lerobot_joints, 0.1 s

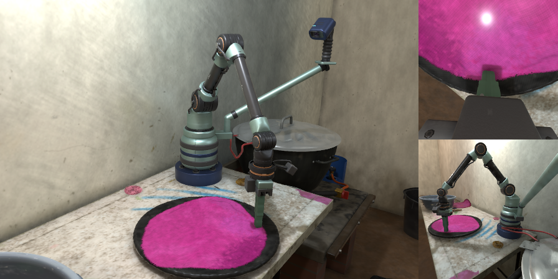R joints -16 36 105 39 106, 403 112 38, 0 0 -100, -100 1 0, 0. Camera 1248 -164 558, -94 15 -31, 15 99 2
{"j1.pos": -15.6, "j2.pos": 35.8, "j3.pos": 105.3, "j4.pos": 39.0, "j5.pos": 106.2, "grip.pos": 0}

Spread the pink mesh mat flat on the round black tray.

{"j1.pos": -15.5, "j2.pos": 32.0, "j3.pos": 105.7, "j4.pos": 42.3, "j5.pos": 106.2, "grip.pos": 19}
